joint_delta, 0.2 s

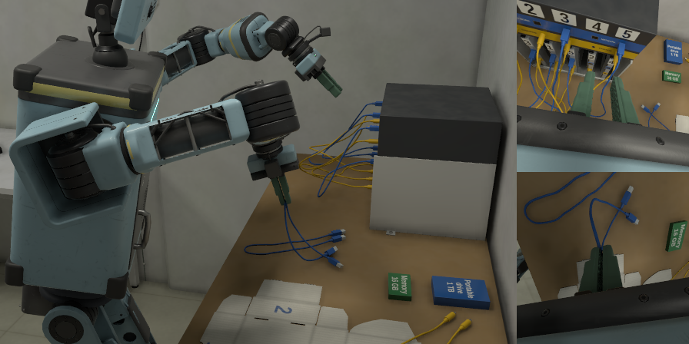R joints 118 3 -109 104 85 -74 17, 401 43 1022, 28 -3 -96, 95 -10 28, 3. L joints 117 64 -89 107 79 -62 32, 563 303 1210, 68 -21 -70, -29 -96 0, 22. Torso joints 499. Base. Camera 279 -1239 1632, 4 92 -39, 100 -5 -2

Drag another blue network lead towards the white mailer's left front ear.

R472480482545475514570497 L499500499499500501500500 B500500500
